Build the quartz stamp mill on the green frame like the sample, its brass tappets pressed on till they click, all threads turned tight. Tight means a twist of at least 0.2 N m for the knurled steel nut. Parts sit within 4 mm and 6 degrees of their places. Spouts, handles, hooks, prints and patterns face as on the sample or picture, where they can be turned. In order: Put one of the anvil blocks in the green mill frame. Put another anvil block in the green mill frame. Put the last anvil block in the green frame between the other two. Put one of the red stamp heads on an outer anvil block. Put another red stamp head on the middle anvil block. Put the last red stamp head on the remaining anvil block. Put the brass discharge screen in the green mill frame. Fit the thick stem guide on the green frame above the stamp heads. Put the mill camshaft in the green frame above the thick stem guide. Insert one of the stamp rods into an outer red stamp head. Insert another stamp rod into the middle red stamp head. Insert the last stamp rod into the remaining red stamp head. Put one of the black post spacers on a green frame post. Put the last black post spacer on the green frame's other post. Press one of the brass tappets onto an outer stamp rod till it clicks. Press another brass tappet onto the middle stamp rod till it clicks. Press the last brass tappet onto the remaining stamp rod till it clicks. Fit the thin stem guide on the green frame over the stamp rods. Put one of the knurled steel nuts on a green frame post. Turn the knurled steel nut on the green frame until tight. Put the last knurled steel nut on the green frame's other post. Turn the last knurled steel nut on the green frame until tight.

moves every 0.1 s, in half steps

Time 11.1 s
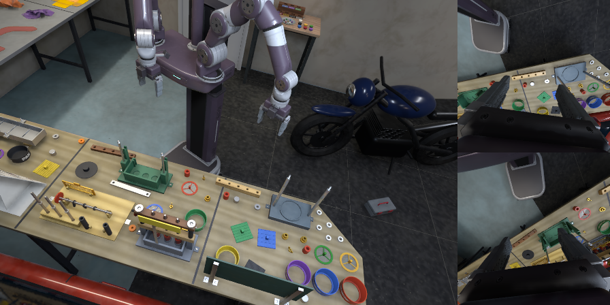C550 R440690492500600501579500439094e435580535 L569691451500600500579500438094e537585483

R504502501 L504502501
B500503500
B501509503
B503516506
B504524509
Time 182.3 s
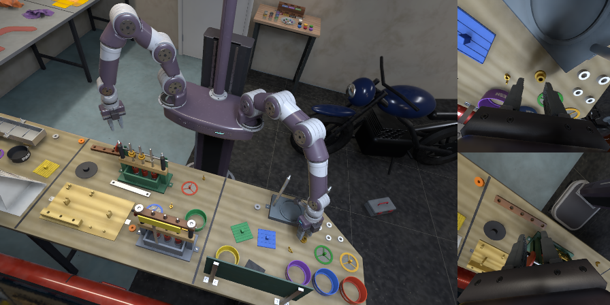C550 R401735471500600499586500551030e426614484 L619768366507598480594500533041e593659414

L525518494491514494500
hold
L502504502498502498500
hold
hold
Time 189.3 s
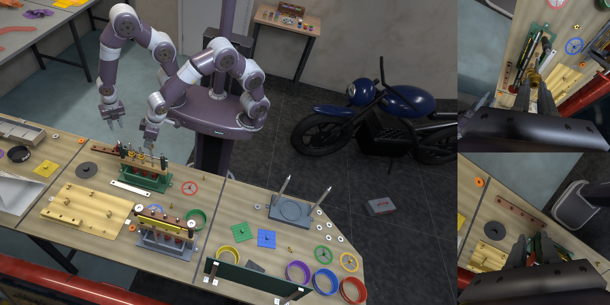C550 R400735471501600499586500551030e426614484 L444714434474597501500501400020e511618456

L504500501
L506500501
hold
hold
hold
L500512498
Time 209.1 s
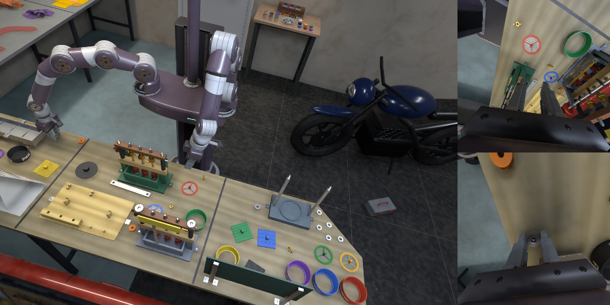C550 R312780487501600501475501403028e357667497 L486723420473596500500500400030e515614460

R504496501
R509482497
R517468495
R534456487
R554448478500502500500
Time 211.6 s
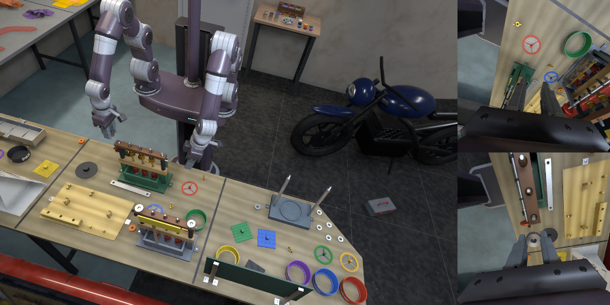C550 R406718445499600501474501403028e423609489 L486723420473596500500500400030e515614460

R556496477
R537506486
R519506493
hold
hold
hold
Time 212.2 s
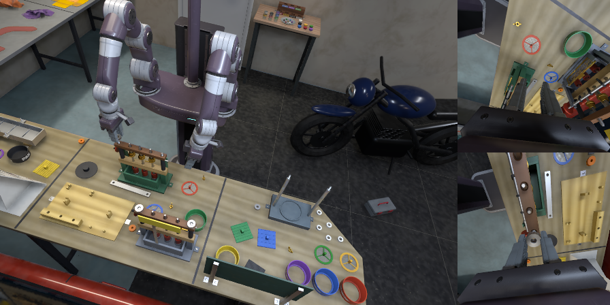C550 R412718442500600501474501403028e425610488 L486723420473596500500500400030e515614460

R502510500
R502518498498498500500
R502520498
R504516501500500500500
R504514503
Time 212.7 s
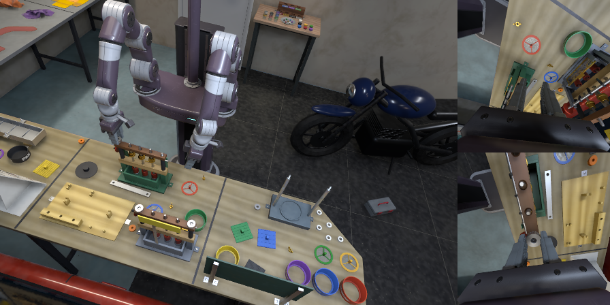C550 R412722442501600501475501403028e425611485 L486723420473596500500500400030e515614460

R504514501500508500500
R504512501500546500500
R504508499500584500500
R504508499500604498500
R504508499500606500500
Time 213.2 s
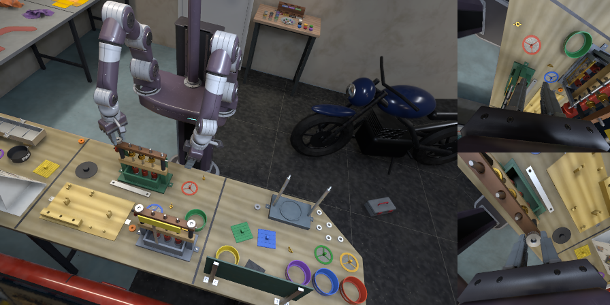C550 R412723442501600500429501430028e424612484 L486723420473596500500500400030e515614460

R504508499500608500500
R504508499500600500500
R504506499500564500500
hold
hold
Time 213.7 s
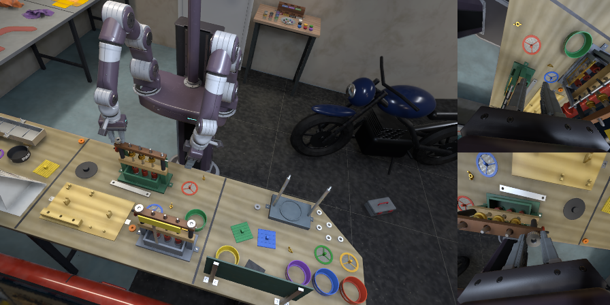C550 R412723442501600500400501491028e424612484 L486723420473596500500500400030e515614460

hold
R504500501
hold
hold
hold
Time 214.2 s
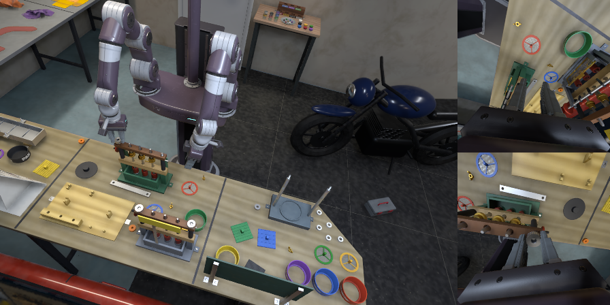C550 R412723442501600500400501490028e425612485 L486723420473596500500500400030e515614460

R504504499500456500510
R504506499500410500500
R504506499500394500500
R502502500500394500500
R502502502500394500500
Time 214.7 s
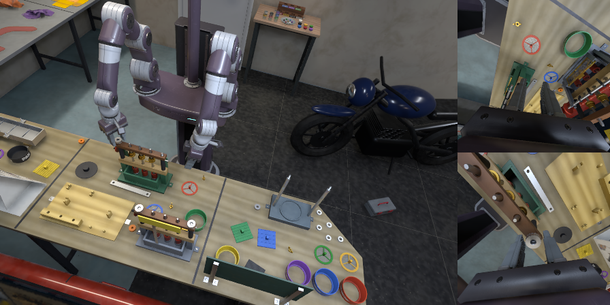C550 R412724442501600501441501419038e424612484 L486723419473596500500500400030e515614460

R504502503498394500500 L504502503
R504500501498394500500
R504500501500394500500
R504502501500394502500
R504502501500394502500
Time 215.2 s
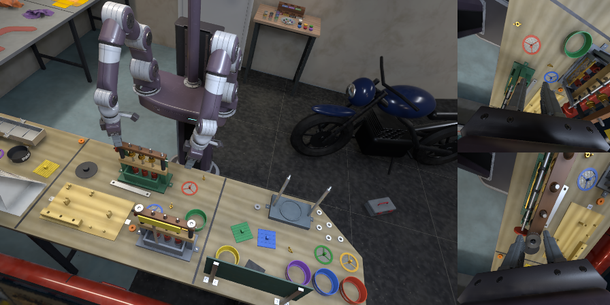C550 R412724441501600500538500408038e424612484 L486723420473596500500500400030e515614460

R504500501500394500500
R504500501500396500500
R504502501500394500500
R504502501500394502500
R502502500498394502500
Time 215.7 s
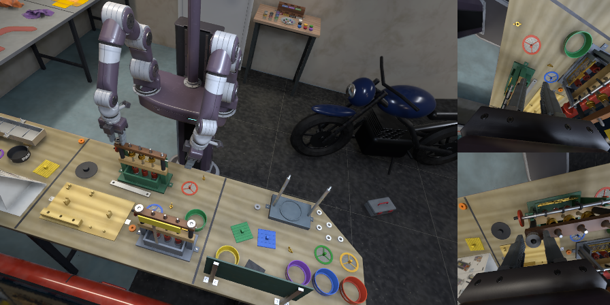C550 R412724441501600500599499484038e424612484 L486723420473596500500500400030e515614460

R504500501500394500500
R504500503500394500500
R504502501498396502500
R502502500498394502500
R504500501500394502500
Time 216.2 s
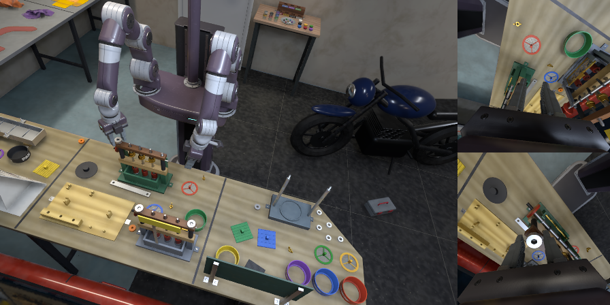C550 R412724442501600500573499568038e424612484 L486723420473596500500500400030e515614460

R504500501500392500500
R504500501500394500500
R502502500500394502500
R504502501498394502500
R504500501498394500500
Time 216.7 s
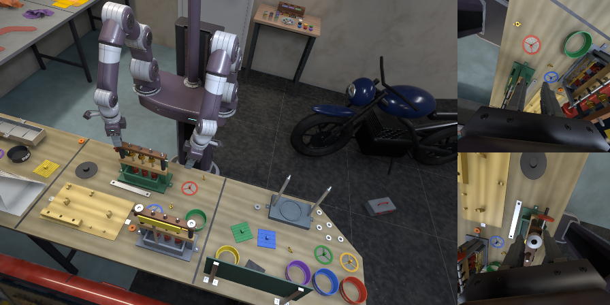C550 R412724442501600500471500596038e424612484 L486723420473596500500500400030e515614460

R504500501500394500500
R502500500500392502500
R502502500498408502461
R504502503500484500500
R504500503500564500500
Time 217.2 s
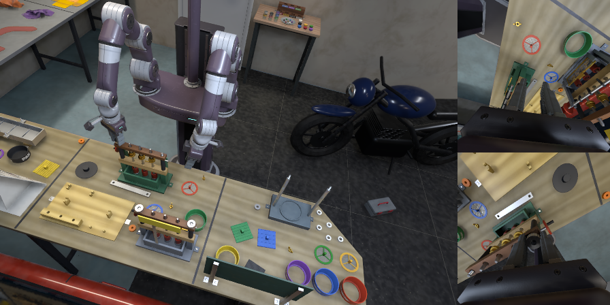C550 R412724442501600500425500566028e424612484 L486723420473596500500500400030e515614460

R504500501500602500500
R506500501502608500500
R506500501500606500500
R506500501500606500500
R506500499500606498500
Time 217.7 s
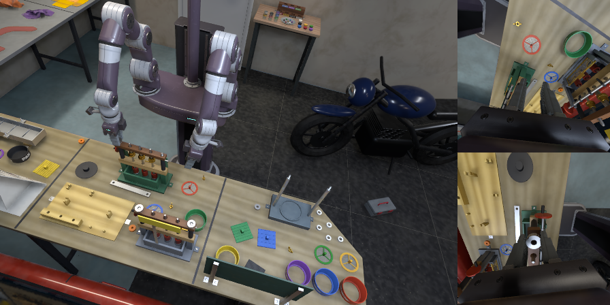C550 R412724442500600500517500598028e424612484 L486723420473596500500500400030e515614460

R506500499500608498500
R506500499500606498500
R504500499500606498500
R504500499500606498500
R505500497500606498500
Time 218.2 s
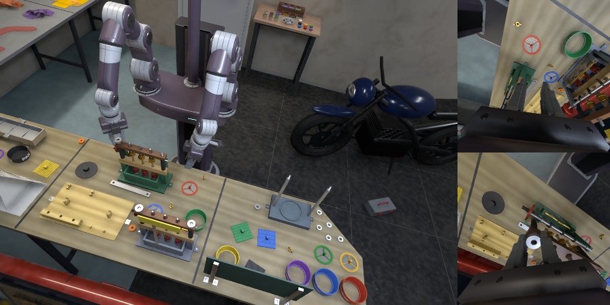C550 R412724442500600500593500537028e424612484 L486723420473596500500500400030e515614460

R505500497500608498500
R505500497500606498500
R505500497500606498500
R503500496500606498500
R503500496498606498500
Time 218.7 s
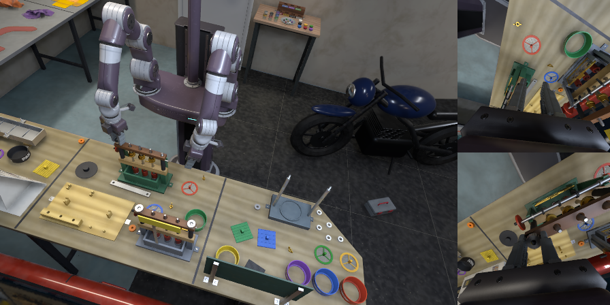C550 R412724442500600501580500440028e425612484 L486723420473596500500500400030e515614460

R503500496498608498500
R503500496498608498500
R502500498498608500500
R500500498498608500500
R500500498500606500500
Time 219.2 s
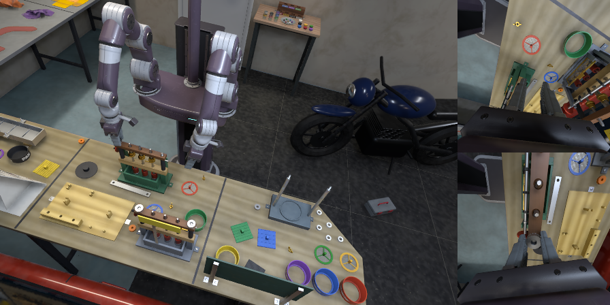C550 R412724442501600501490501401028e424613484 L486723420473596500500500400030e515614460

R500500498500606500500
R500500500500606500500
R502500500500606500500
R502500500500606500500
R502500500500608500500
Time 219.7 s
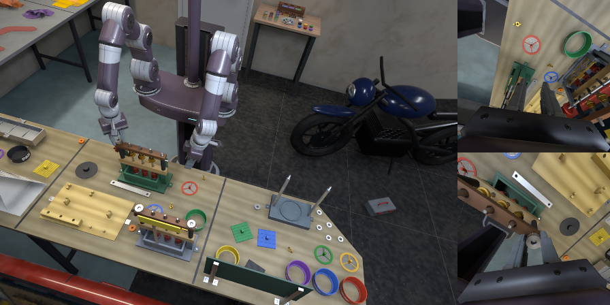C550 R412724441501600500415501448028e424612484 L486723420473596500500500400030e515614460

R502500502502598500500
R502500502502562500500
hold
hold
R504500503500500500500
hold
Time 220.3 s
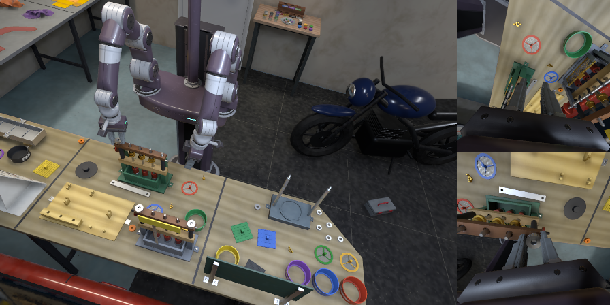C550 R412724441501600500400501493028e424612484 L486723420473596500500500400030e515614460

hold
R504500503500454500510
R504500503500408500500
R502500502500392500500
R502502500500392500500
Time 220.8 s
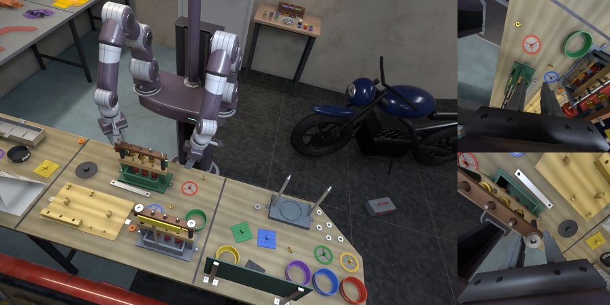C550 R412724442501600500425501434038e424612484 L486723420473596500500500400030e515614460

R504502499500394500500
R504500499500394500500
R504500501500392502500
R504502503498394502500
R504502503498394500500
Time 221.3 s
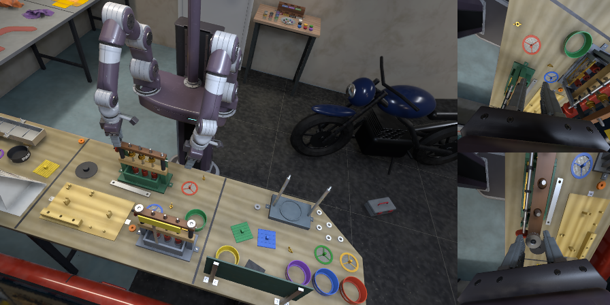C550 R412724442501600500517500401038e424613484 L486723420473596500500500400030e515614460

R504500501500394500500
R504500501500392500500
R504502501500394500500
R504502501500394502500
R504500501500394502500
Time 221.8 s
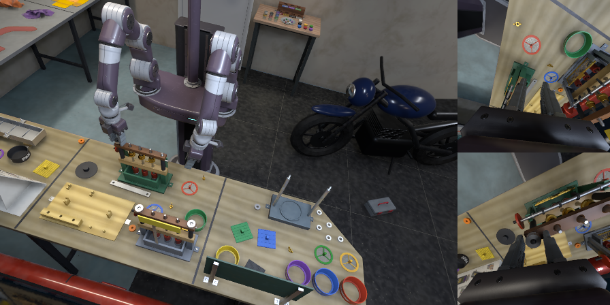C550 R412724442501600500593499463038e424613484 L486723420473596500500500400030e515614460

R504500501500394500500
R502500500500394500500
R502502502498396502500
R504502503498394502500
R504500501500392502500
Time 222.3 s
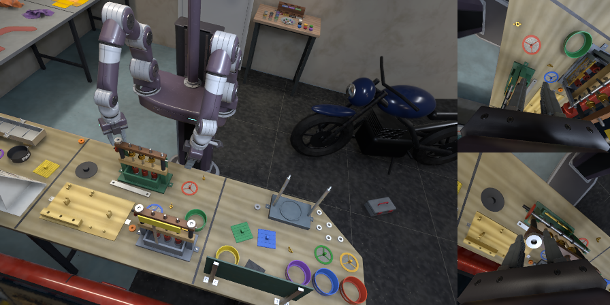C550 R412724442501600500580499560038e424613484 L486723420473596500500500400030e515614460

R504500501500394500500
R504502501500394500500
R504502501500394502500
R504500501498394502500
R502500500498394500500
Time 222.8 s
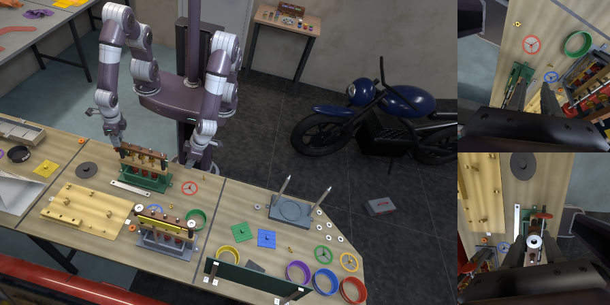C550 R412724442501600500490500600038e424613484 L486723420473596500500500400030e515614460

R502500500500394500500
R504500501500394502500
R504502501498394502500
R504502501500406500461
R504500501500486500500
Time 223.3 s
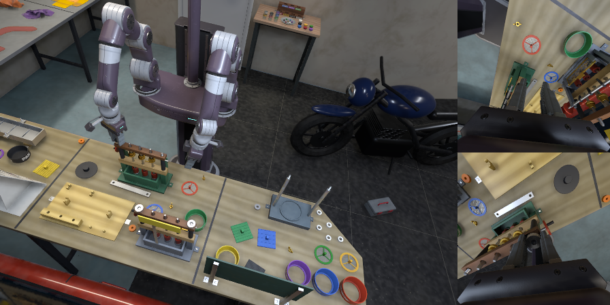C550 R412724442501600501417500556029e424613484 L486723420473596500500500400030e515614460

R504500501500566500500
R504500501500600500500
R504500501500606500500
R504500501500606500500
R504500501500606500500
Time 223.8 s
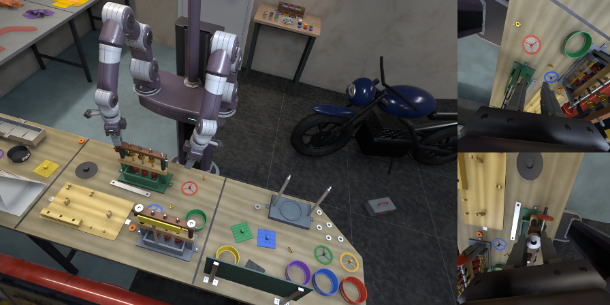C550 R412724442501600500497500600028e424613484 L486723420473596500500500400030e515614460

R504500499502606498500
R504500499502608498500
R504500499500606500500
R504500499500606500500
R504500499500606498500
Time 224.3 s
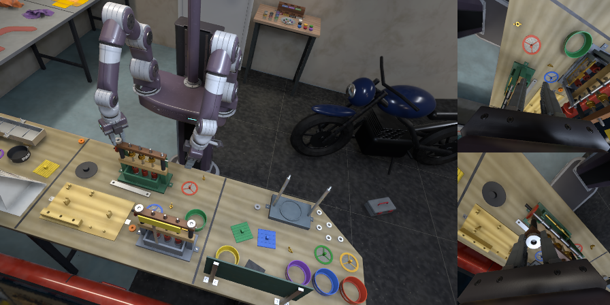C550 R412724442501600500584500554028e424613484 L486723420473596500500500400030e515614460

R504500499500606498500
R504500499502606498500
R504500499500608498500
R504500499500606498500
R502500498500606498500
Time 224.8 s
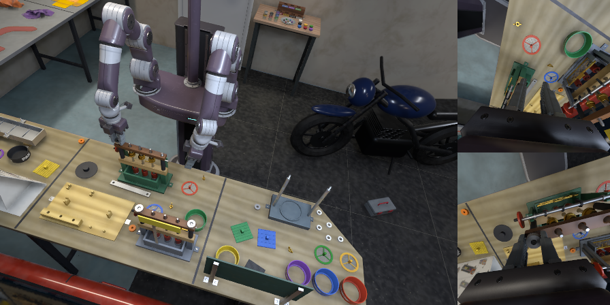C550 R412724442500600501590500457028e424613484 L486723420473596500500500400030e515614460

R502500498500606498500
R502500498500606498500
R502500498498606500500
R502500498498608500500
R502500498500608500500
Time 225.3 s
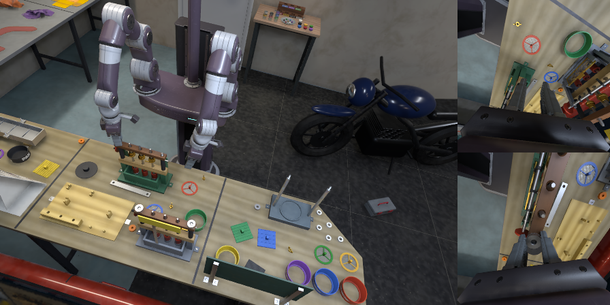C550 R412724442501600501510501400028e424613484 L486723420473596500500500400030e515614460

R502500498500606500500
R502500498500604500500
R502500500500606500500
R502500500500608500500
R502500500500606500500
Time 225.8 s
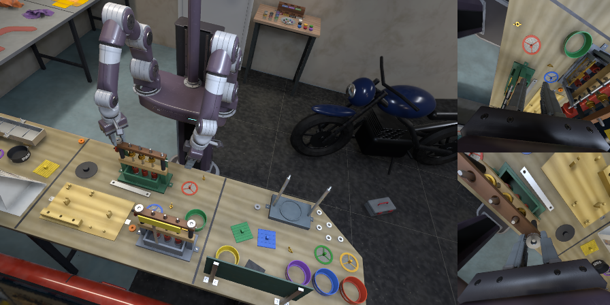C550 R412724442501600500420501439028e424613484 L486723420473596500500500400030e515614460

R502500500500606500500
R502500500500598500500
R502500500500562500500
R504500501500522498500
hold
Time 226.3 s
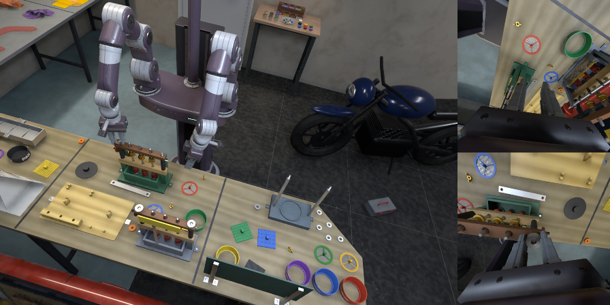C550 R412724442501600500400501493028e424613484 L486723420473596500500500400030e515614460

hold
R504500501500454500510
R504500501500408500500
R504500501500394500500
R504502501500394500500
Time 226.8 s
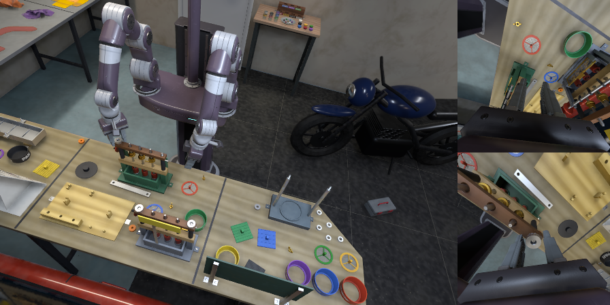C550 R412724441500600500424500434038e424613484 L486723420473596500500500400030e515614460

R504502501500392500500
R504502503500394500500
R502500502500394500500
R502500500500392500500
R504500501500392500500
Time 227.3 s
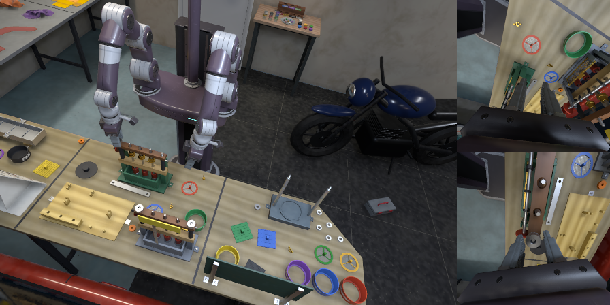C550 R412724442501600501517500402038e424613484 L486723420473596500500500400030e515614460

R504502501500394500500
R504502501498394500500
R504500501498394500500
R504500501500392502500
R504502501500394502500
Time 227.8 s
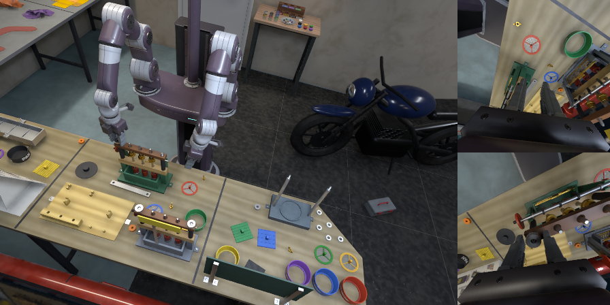C550 R412724442501600500593499464038e424613484 L486723420473596500500500400030e515614460

R504502501500394500500
R502500500500394500500
R502500500498394502500
R504500501498394502500
R504500503500396502500
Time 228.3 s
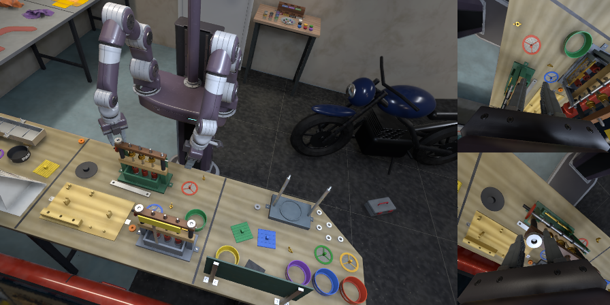C550 R412724442501600500580499560038e424613484 L486723420473596500500500400030e515614460

R504502501500396500500
R504502501500392500500
R504502501500394502500
R504500501498394502500
R504500501498394500500
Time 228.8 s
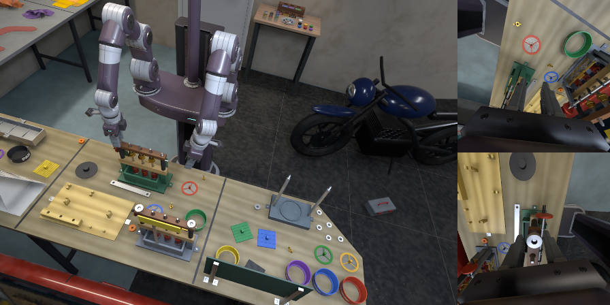C550 R412724441501600500490500600038e424613484 L486723420473596500500500400030e515614460

R504500503500392500500
R502502500500394502500
R502502500498394502500
R504502501500408500461
R504500501500482500500
